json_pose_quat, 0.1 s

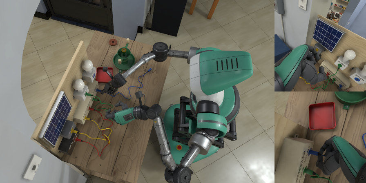R 698 25 57, 60 49 -63, -11 -73 -67, 0, tips 17 38 106, 19 53 107, 7 43 70, -10 40 62, -21 40 56. L 578 227 360, 61 -53 -59, -65 -76 0, 13, tips 18 -27 106, 17 -67 108, 6 -44 74, -10 -40 66, -21 -39 59. Base. Camera 441 635 1423, 3 -43 -90, -99 -14 4
{"right": {"position": [0.698, 0.025, 0.057], "rotation": [0.328, -0.887, 0.164, -0.279], "gripper": 0.000, "thumb": [0.017, 0.038, 0.106], "index": [0.019, 0.053, 0.107], "middle": [0.007, 0.043, 0.070], "ring": [-0.010, 0.040, 0.062], "little": [-0.021, 0.040, 0.056]}, "left": {"position": [0.578, 0.227, 0.360], "rotation": [0.156, 0.836, -0.311, 0.423], "gripper": 0.013, "thumb": [0.018, -0.027, 0.106], "index": [0.017, -0.067, 0.108], "middle": [0.006, -0.044, 0.074], "ring": [-0.010, -0.040, 0.066], "little": [-0.021, -0.039, 0.059]}, "base": [0.000, 0.000, 0.000]}

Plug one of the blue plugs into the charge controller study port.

{"right": {"position": [0.700, 0.025, 0.059], "rotation": [0.327, -0.887, 0.162, -0.284], "thumb": [0.021, 0.061, 0.089], "index": [0.025, 0.031, 0.090], "middle": [0.007, 0.043, 0.067], "ring": [-0.010, 0.040, 0.059], "little": [-0.021, 0.040, 0.055]}, "left": {"gripper": 0.014, "index": [0.017, -0.067, 0.107], "middle": [0.007, -0.044, 0.074]}}
